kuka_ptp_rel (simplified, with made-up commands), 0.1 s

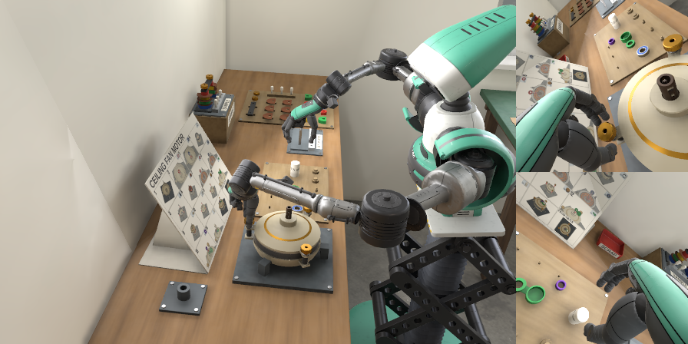R joints 103 76 -89 135 63 -74 62, 448 -214 151, 0 1 -100, 100 1 0, 56, tips 15 11 124, 24 82 125, 7 82 126, -10 40 66, -21 39 60. L joints 97 48 -90 76 121 -69 -61, 568 185 106, 0 1 -100, -12 99 1, 34, tips 15 -22 124, 24 -71 125, 6 -72 125, -10 -40 66, -22 -39 60. Torso joints 232. Base. Camera 455 1283 926, 7 -85 -52, -99 -10 3

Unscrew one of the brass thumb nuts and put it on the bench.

R: GRIP(56.1)
L: PTP_REL {A1 -0.39, A2 -5.60, A3 1.03, A4 -8.22, A5 0.05, A6 -9.01, A7 -12.19}
L: GRIP(34.8)
